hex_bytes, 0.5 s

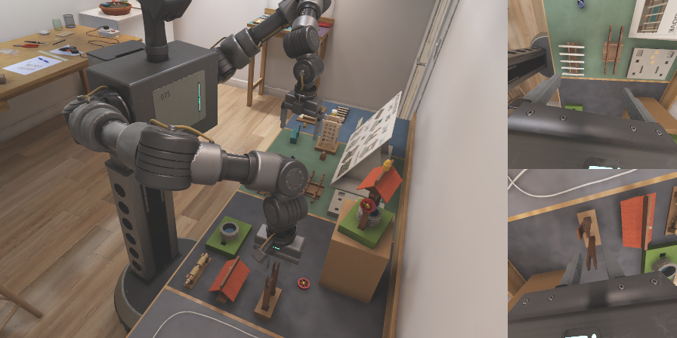R 96 706 532, 0 100 0, -92 0 39, 38. L 184 570 987, 0 100 0, 83 0 -55, 110. Base. Camera 823, 4 60 80, 100 -6 0

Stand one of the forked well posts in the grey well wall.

8018027FF80A801800EF4800800800800800800000800800800
